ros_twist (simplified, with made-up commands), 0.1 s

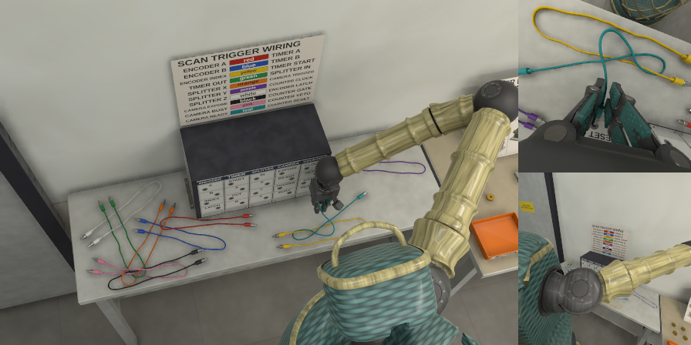R 477 -387 64, 3 -1 -100, 43 90 0, 11. Base. Camera 11 339 1729, 36 -34 -87, -65 -76 3

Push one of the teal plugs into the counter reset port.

twist: {linear: {x: 0.021, y: -0.013, z: -0.003}, angular: {x: 0.00, y: 0.00, z: 0.00}}
gripper: {position: 0.000}
cmd_vel: {linear: {x: 0.000, y: 0.000}, angular: {z: 0.00}}
